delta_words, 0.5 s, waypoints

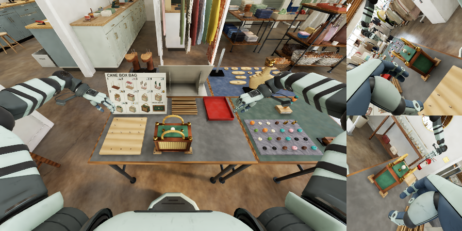R 328 429 383, -17 98 -2, -98 -17 -12, 18, tips 13 18 104, 13 61 106, 5 36 62, -8 34 56. L -332 432 390, 17 98 -2, -98 17 14, 50, tips 12 -8 104, 20 -71 105, 5 -71 105, -8 -34 56. Base. Head 0 50. Camera 681, 0 77 64, 100 0 0

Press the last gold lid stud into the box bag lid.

done
